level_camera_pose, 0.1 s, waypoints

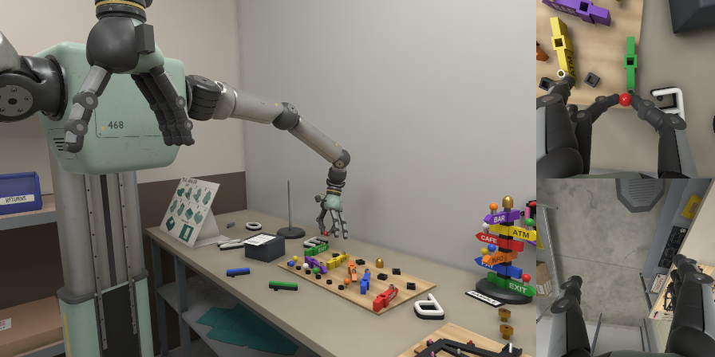R -181 -1 471, 0 100 0, 63 0 78, 126, tips 0 -75 145, 23 74 147, 0 74 147, -23 74 147. L 212 398 1339, -25 94 -22, -58 4 81, 13, tips 0 16 143, 23 -77 145, 0 -15 146, -23 -81 144. Base. Camera 485, -1 13 99, 100 4 0
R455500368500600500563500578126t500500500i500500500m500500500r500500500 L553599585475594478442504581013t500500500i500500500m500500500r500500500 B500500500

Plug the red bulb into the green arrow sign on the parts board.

L554600588480594474429505570000t500470482m500545467
